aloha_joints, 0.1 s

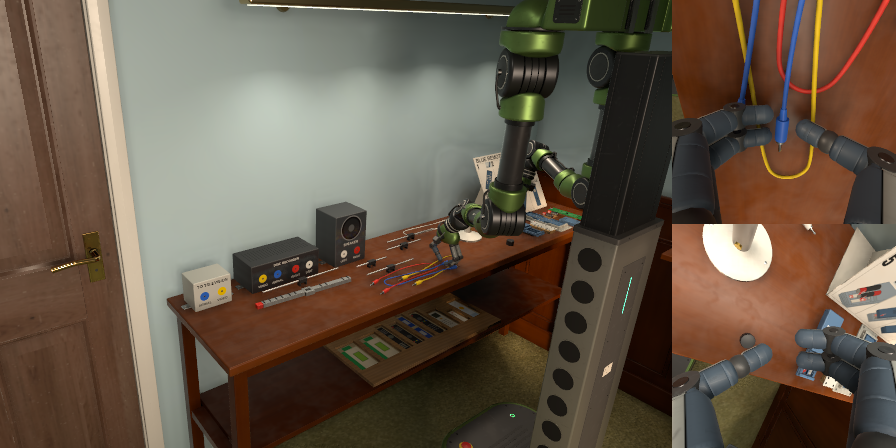R joints 25 -8 113 20 -111 30, 438 -346 160, 44 -19 -88, 50 -76 42, 20, tips 0 -19 129, 12 18 131, -12 18 131. L joints -37 -4 82 -35 -48 -124, 434 19 7, 5 0 -100, 100 4 5, 20, tips 0 19 130, 12 -18 131, -12 -18 131. Torso joints 789. Base. Camera -678 1368 820, 74 -57 -37, -60 -80 2
[-0.646, -0.066, 1.431, -0.612, -0.846, -2.163, 0.16, 0.000, 0.019, 0.130, 0.012, -0.018, 0.131, -0.012, -0.018, 0.131, 0.429, -0.148, 1.978, 0.344, -1.939, 0.523, 0.16, 0.000, -0.019, 0.129, 0.012, 0.018, 0.131, -0.012, 0.018, 0.131, 0.789, 0.000, 0.000, 0.000]

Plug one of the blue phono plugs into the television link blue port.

[-0.635, -0.052, 1.406, -0.612, -0.831, -2.166, 0.16, 0.000, 0.019, 0.130, 0.012, -0.018, 0.131, -0.012, -0.018, 0.131, 0.429, -0.147, 1.977, 0.344, -1.939, 0.524, 0.16, 0.000, -0.019, 0.129, 0.012, 0.019, 0.131, -0.012, 0.019, 0.131, 0.789, 0.000, 0.000, 0.000]
